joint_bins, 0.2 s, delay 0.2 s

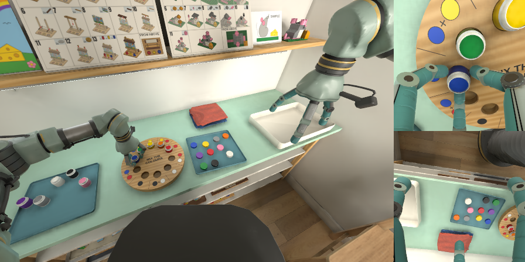R joints 110 56 -82 108 -126 141 91, 423 -306 1114, 0 0 -100, 0 100 0, 142, tips 0 -82 147, 71 41 147, -71 41 147. L joints 75 50 -88 98 -131 99 -40, 499 296 821, 0 0 -100, 53 -85 0, 37, tips 0 26 147, 23 -14 146, -23 -13 146. Torso joints 342. Base. Camera 108 -1 1380, 72 -1 -69, -1 -100 0

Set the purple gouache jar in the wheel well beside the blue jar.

128 128 128 128 128 128 128 255 128 128 128 128 128 128 128 128 128 129 128 128 129 128 129 128 86 128 128 128 128 128 128 128 128 128 128 128 128 128
